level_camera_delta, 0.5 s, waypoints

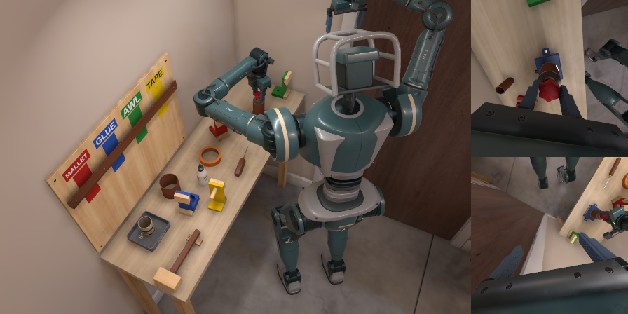R 360 917 1306, 0 100 0, -97 0 -23, 110. L 46 1251 1308, 0 100 0, 60 0 -80, 38. Base. Camera 1421, -4 79 61, 100 4 0

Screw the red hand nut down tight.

R500500500 L500500500500531500490 B500500500
